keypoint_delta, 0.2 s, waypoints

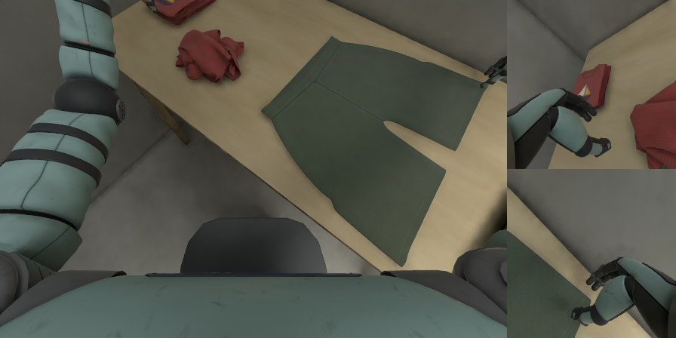R 689 386 408, -1 100 0, 62 0 78, 40, tips 13 13 105, 18 66 105, 4 66 105. L -248 270 535, 0 100 0, 9 0 -100, 40, tips 13 -13 104, 18 -65 105, 4 -66 105. Base. Head 0 56. Camera 417, 0 95 31, 100 0 0

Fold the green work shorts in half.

R501508500502499504497499497t500500500m500499500 L500500500500500495500500504t500500500i500500500m500500501 B500500500 E501500
